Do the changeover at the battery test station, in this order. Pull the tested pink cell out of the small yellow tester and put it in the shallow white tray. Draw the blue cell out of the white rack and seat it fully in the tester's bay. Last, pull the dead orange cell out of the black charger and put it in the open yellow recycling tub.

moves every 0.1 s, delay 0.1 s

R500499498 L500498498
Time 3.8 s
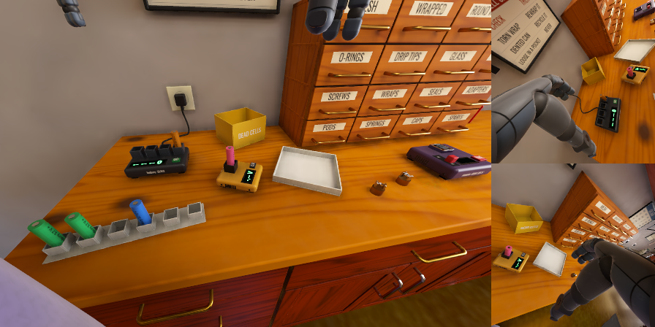C536 R516493294500600500555500584083t517489604i526592607m507592607e571455238 L423489329500600499444499417082t517511604i526408607m507408607e364493278

Rt509506502i500503499m500503499
Rt536528499i500511497m500511497
Rt551554486i500527488m500527488
Rt540574469i500528486m500528486
Rt504576459i500523486m500523486 L501499498
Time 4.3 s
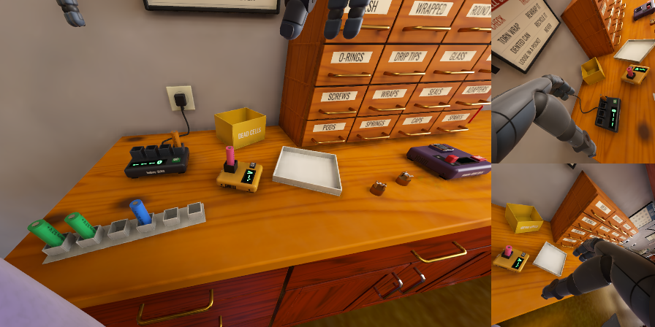C536 R516493294500600500555500584076t549511605i526603603m507603603e571455238 L422489329500600499444499417082t517511604i526408607m507408607e364493278

Rt484553469i500512490m500512490
Ri500508492m500508492
Rt489509496i500504496m500504496
Rt494503499i500503497m500503497 Lt500499500i500501500m500501500
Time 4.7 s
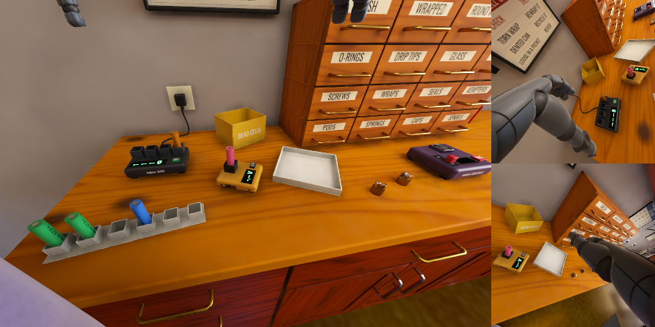C536 R516493294500600500555500584026t557585565i526627588m507627588e571455238 L423489329500600499444499417082t517511604i526408607m507408607e364493278

R500504499500498500500i500502498m500502498 L502504497500502500500t500489501i500512500m500512500
R499513499501495500500t498500500 L504513495500506500500
R498525500501491500500t499501500i500498502 L507525491501511500500t500485501i500512500m500512500
R496536500501487500500t499501499i500500499 L511534488501514500500t500487500i500511500m500511500
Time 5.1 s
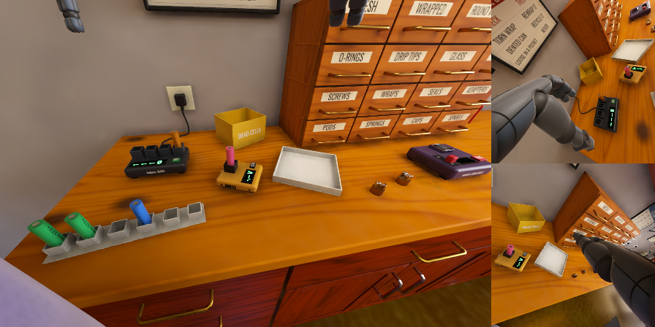C536 R515495294500600501552499586027t552587564i526630585m507630585e572456238 L423492329500600499441499419070t517503605i526417607m507417607e364495277

R495542501501485500500i500501499m500501499 L515539487500516500500t500487500i500512500m500512500
R495545501501484499500i500501499m500501499 L517540486500517500500t500494500i500511500m500511500
R495546501501484499500 L519539485500518500500t500495500i500505500m500505500
R494545501501484500500 L522537486500517500500t500499500i500501500m500500499
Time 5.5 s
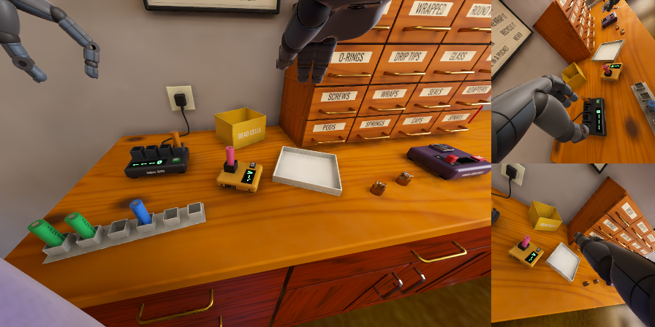C536 R513513295501600502532498595026t551588563i526630584m507630584e575466238 L429508323500600500424500435043t517489606i526430607m507430607e365505269

R494545501501484501500i500500499m500500499 L527534487500517500500t500491499i500506499m500503499
R493546502501484500500i500499500m500499500 L531531488501517500500t500498500i500502500m500502500
R492545503501484500500 L535527491501518500500t500493499i500507499m500504499e501489517
R490544504501484500500 L539522495500518500500t500502500i500499500m500499500e503481529
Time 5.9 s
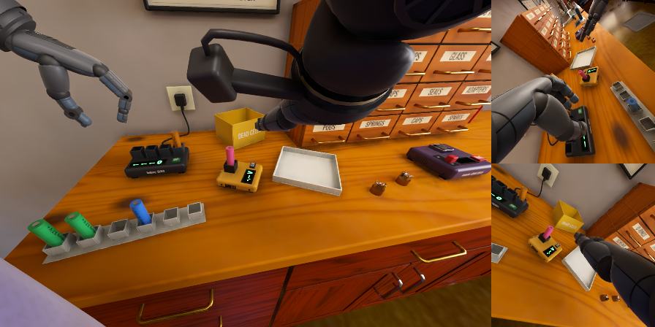C535 R511534297500600503509497600026t551588563i526630584m507630584e576477238 L440524318500600500410500457034t517484605i526434606m507434606e366508268

R492536504501487500500 L536515499500515500500i500499500m500499500e505473535
R494524502501491501500i500500501m500500501 L529508502501511500500e506471533
R495517500501493501500i500501500m500501500 L524505503500509500500
R495514501501494500500 L523504504500509499500
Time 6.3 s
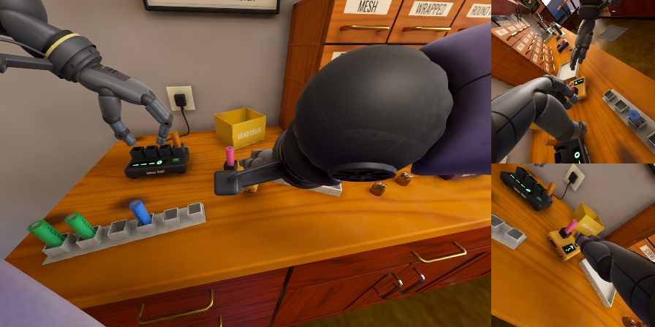C536 R507550299500600504489496599025t551588563i526629585m507629585e574486237 L455532317499600500402499479035t517485605i526434606m507434606e368498281

R496513501501495500500 L524504507500509499500e525522520
R497509500500497500500 L528504509500511500500e537542518
R498506500500498500500i500500499m500500499 L531503510500512500500e543540519
R499503500 L535502514500514500500e547528522
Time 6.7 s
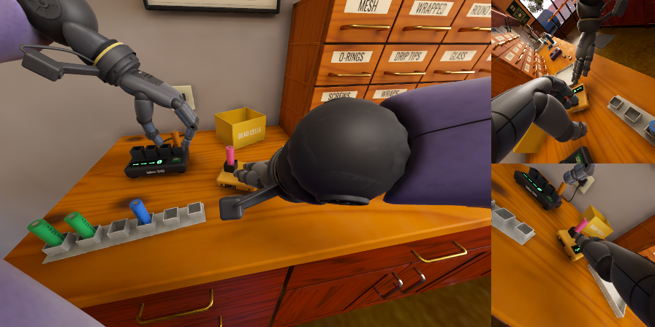C536 R505556300499600505482495598026t551588563i526630584m507630584e572489238 L466534320500600500400500494036t517485605i526434606m507434606e378504290

L538503518500516500500e551520525
L536502520501516500500
L531501518501514500500
L523500514500510500500
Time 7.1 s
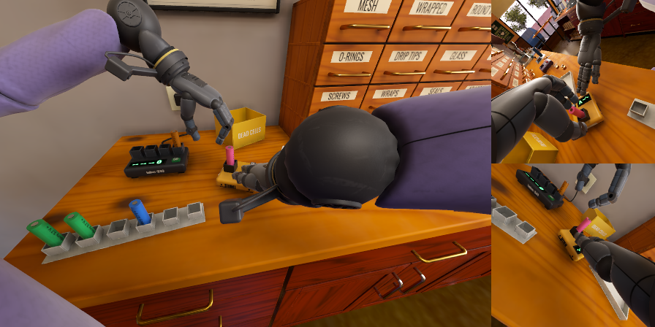C536 R505557300499600505481495598027t551588563i526630584m507630584e572489238 L482536327500600500401500517036t517486605i526434606m507434606e399513299

R500498498 L514500508500506500500
L507499503501503499500
hold
L500498499
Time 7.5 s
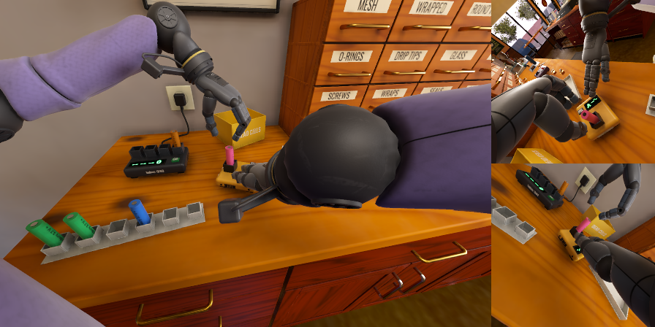C536 R504557300499600505481495598027t551588563i526630584m507630584e572489238 L489537332500600500404500528036t517486605i526434606m507434606e409513303

hold
hold
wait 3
R500498497 L500498497
L500497497
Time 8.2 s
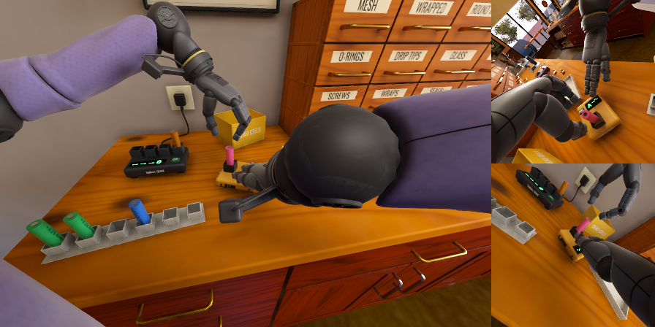C536 R505557300499600505481495598027t551588563i526630584m507630584e572489238 L489536332501600500404500528036t517486605i526434606m507434606e409513303

hold
hold
hold
R497502502 L503507496t500495500i500505500m500505500
R495506504 L505516494
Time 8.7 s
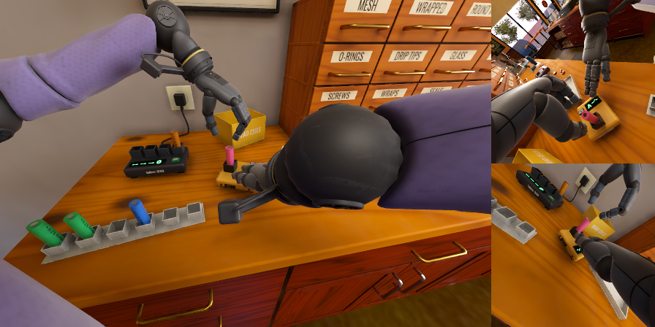C536 R505556300499600505481495598027t551588563i526630584m507630584e572489238 L489536332501600500404500528036t517486605i526434606m507434606e409513303

R494510505500499500500e492516499 L504521495
R495512504e492523496 L502520498t500496500i500504500m500504500
R497512501e494521495 L500517499i500504500m500504500
R499511499e496517495 L500512498t500497500i500504500m500504500
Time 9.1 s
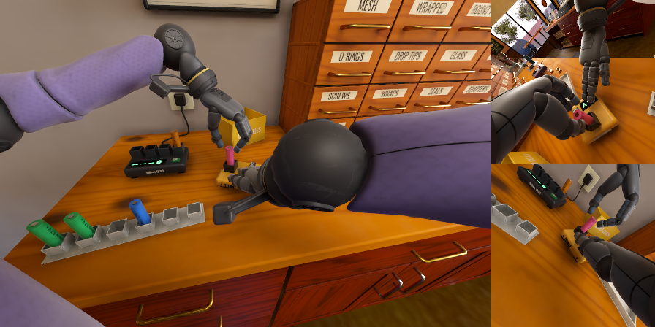C536 R502561302499600505480495598027t551588563i526630584m507630584e568495237 L491545331501600500404501528026t517481605i526439606m507439606e409517301

R501511497e499517493 L500506498t500497500i500504500m500504500
R501512495 Lt500497500i500504500m500504500
R502512495 Lt500497500i500504500m500504500
R502513495i500499501m500499501 Lt500497500i500504500m500504500
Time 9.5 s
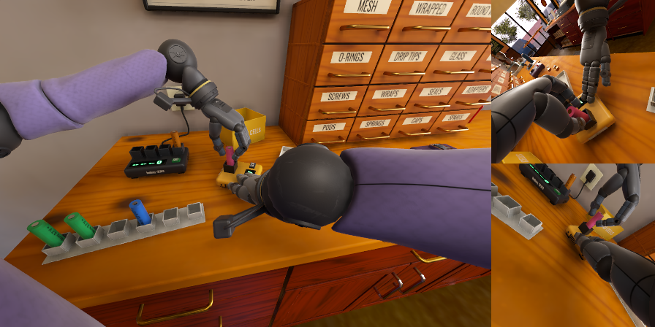C536 R502566302499600506480494598028t551588563i526632582m507632582e568502235 L491549331501600500404501528018t517477605i526444606m507444606e409518300

Lt500496500i500504500m500504500
R502508496i500496505m500496505 Li500504500m500499500
Ri500495507m500495507 Lt500501500i500505500m500499500
Ri500494508m500494508 Li500505500
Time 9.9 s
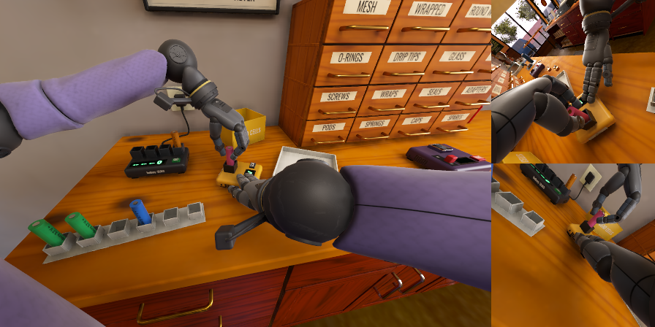C535 R502568302498600509480491598031t551588563i526635577m507635577e568504234 L490549331501600500404501528012t517475606i526447607m507447607e409518300

Ri500494508m500494508
Ri500493509m500493509 L500499499i500506500
Ri500492510m500492510 Lt500492499i500505498m500503499
Ri500491511m500491511 L500499499500499501500t501487497i500508497m500504498
Ri500490512m500490512 L500497499500492501500m500504498
Ri500490512m500490512 L500496499500485500500i500508497m500505498
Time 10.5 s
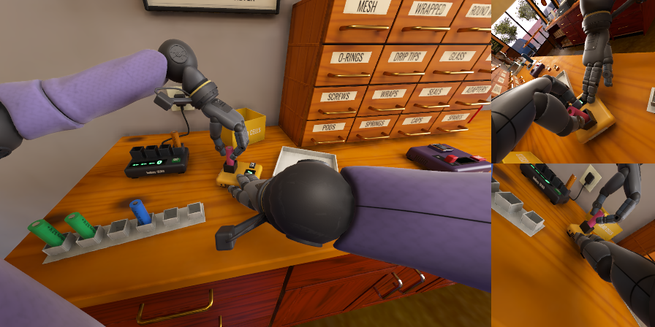C535 R502567302498600509480491597030t551588563i526634578m507634578e568504234 L491549331500600500404500527010t517475606i526449607m507449607e409518300

Ri500490512m500490512 L500494499500481499500t501486496i500510496m500506498
Ri500489512m500489512 L500493499500480499500t501484495i500511495m500507497
Ri500489512m500489512 L501492499501481500500t502481494i500513494m500507497
R502508495i500489513m500489513 L501491499501481500500t502479492i500514493m500508496
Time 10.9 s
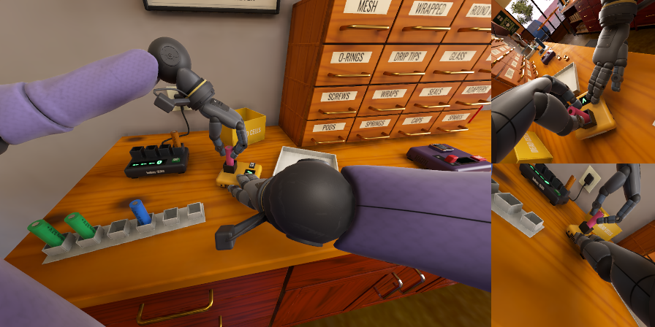C535 R502567302498599510480490597029t551588563i526633580m507633580e568504234 L490548331500600499400500502009t517474606i526449607m507449607e405519298

Ri500488513m500488513 L501490499500481500500t502477491i500516492m500509496
L501491499500481499500
Ri500487513m500487513 L501491499501480499500t501477491
Ri500488513m500488513 L500489499501481500500
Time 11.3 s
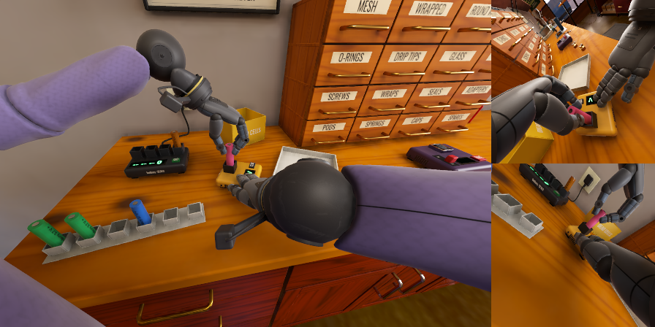C535 R502567303498599510480489597027t551588563i526631582m507631582e568504234 L491546331500600500404500473008t518473605i526449607m507449607e403520296

Ri500487513m500487513 L501488499500481500500
Ri500487513m500487513 L501490499500481500500
Ri500487514m500487514 L501492499500481500500
L500495498500482500500
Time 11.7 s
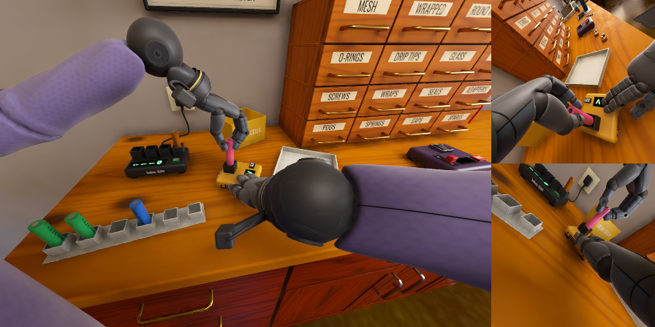C535 R502566303498599511480489597026t551588563i526630584m507630584e568504234 L491543331501600500415501447008t518473605i526449607m507449607e404522295

L500498498500489501500
L500499498500496501500
Ri500489511m500489511
hold
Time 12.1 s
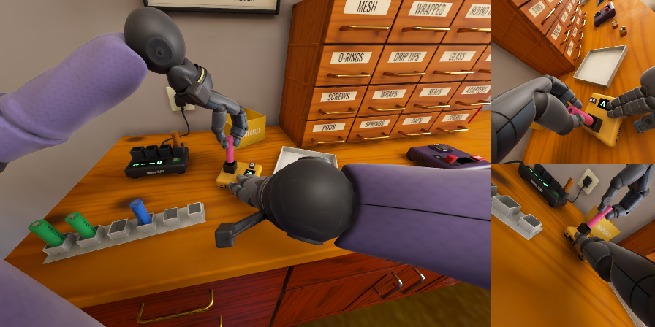C535 R502566303498599511480488597025t551588563i526629586m507629586e568504234 L491541331500600500426500433008t518473605i526449607m507449607e407524294

R503511493 L500498499
R502506495i500489511m500489511 L501491499500501500500
R502500496 L504483500500503500500
R502493498i500490509m500490509 L514483501500505500500
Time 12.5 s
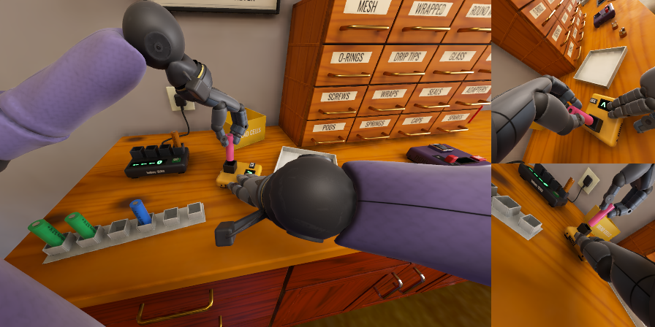C535 R502565303498599510480490597025t551588563i526629586m507629586e568504234 L491539331500600500425500434008t518473605i526449607m507449607e407524294

R501488498i500491508m500491508 L525490503500506500500
R503484497i500493506m500493506 L538499504500507500500t499484494i500512494m500507497
R505482495i500495504m500495504 L547506506500507500500
R514483490499499500500i500507494m500507494 L550510507500507500500t499483494i500513494
